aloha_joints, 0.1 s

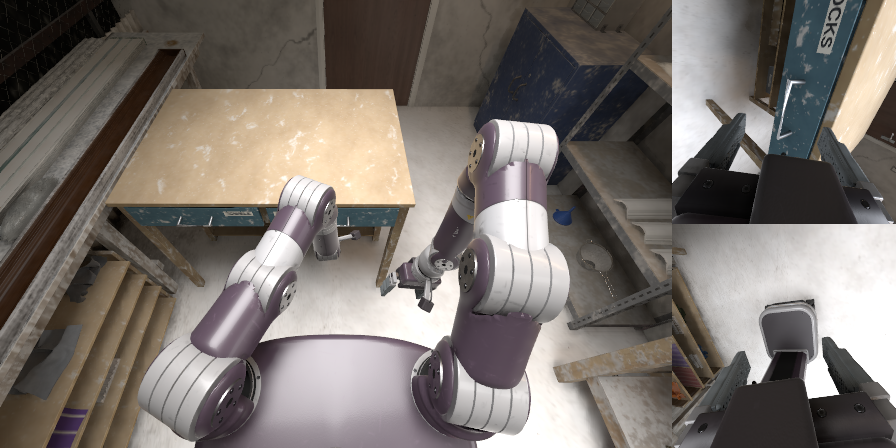R joints 10 39 21 126 100 14 -112, 316 -182 883, -1 25 -97, 1 -97 -25, 94. L joints -26 92 -25 107 30 -39 85, 566 26 803, 71 2 -71, 71 0 71, 94. Torso joints 775. Base. Head 0 55. Camera 15 -1 1640, 57 0 -82, 0 -100 0
[-0.446, 1.600, -0.444, 1.871, 0.528, -0.688, 1.478, 1.00, 0.182, 0.673, 0.368, 2.202, 1.749, 0.247, -1.960, 1.00, 0.775, 0.000, 0.000, 0.000, -0.001, 0.961]

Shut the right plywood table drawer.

[-0.446, 1.504, -0.423, 2.024, 0.489, -0.737, 1.533, 1.00, 0.181, 0.672, 0.369, 2.202, 1.750, 0.246, -1.960, 1.00, 0.775, 0.000, 0.000, 0.000, -0.003, 0.961]
